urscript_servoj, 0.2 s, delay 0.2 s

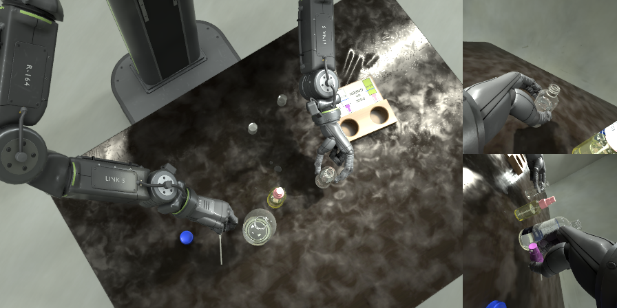R joints 72 46 -122 93 -23 -18 78, 528 -177 74, 40 -8 -91, 51 85 15, 18, tips 13 24 104, 20 54 105, 5 55 105, -8 36 47, -18 35 43. L joints 10 21 -37 80 -42 -15 143, 562 92 71, 51 -75 -43, -83 -56 0, 31, tips 13 -17 104, 20 -61 105, 5 -61 105, -8 -35 48, -18 -34 44. Torso joints 807. Base. Camera 662 -230 1287, -20 13 -97, 54 84 0
servoj([1.2514, 0.8072, -2.1208, 1.6270, -0.3986, -0.3106, 1.3633]) # right
rq_move(198) # right
set_thumb([0.013, 0.024, 0.104]) # right
set_index([0.020, 0.054, 0.105]) # right
set_middle([0.005, 0.055, 0.105]) # right
set_ring([-0.008, 0.036, 0.047]) # right
set_little([-0.018, 0.035, 0.043]) # right
servoj([0.1724, 0.3642, -0.6492, 1.3904, -0.7282, -0.2648, 2.5013]) # left
rq_move(157) # left
set_thumb([0.013, -0.017, 0.104]) # left
set_index([0.020, -0.061, 0.105]) # left
set_middle([0.005, -0.061, 0.105]) # left
set_ring([-0.008, -0.035, 0.048]) # left
set_little([-0.018, -0.034, 0.044]) # left
set_torso([0.807])
set_base([0.000, 0.000, 0.0000])

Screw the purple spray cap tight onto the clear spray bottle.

servoj([1.3833, 0.9499, -2.1331, 1.7101, -0.2032, -0.0989, 1.4920]) # right
rq_move(245) # right
set_thumb([0.014, 0.038, 0.100]) # right
set_index([0.019, 0.047, 0.103]) # right
set_middle([0.005, 0.048, 0.102]) # right
set_ring([-0.008, 0.036, 0.046]) # right
servoj([0.1629, 0.4750, -0.8476, 1.5713, -0.6588, -0.2718, 2.4699]) # left
rq_move(204) # left
set_thumb([0.014, -0.033, 0.100]) # left
set_index([0.019, -0.052, 0.103]) # left
set_middle([0.005, -0.052, 0.102]) # left
set_little([-0.018, -0.035, 0.043]) # left
set_base([0.000, 0.000, -0.0001])
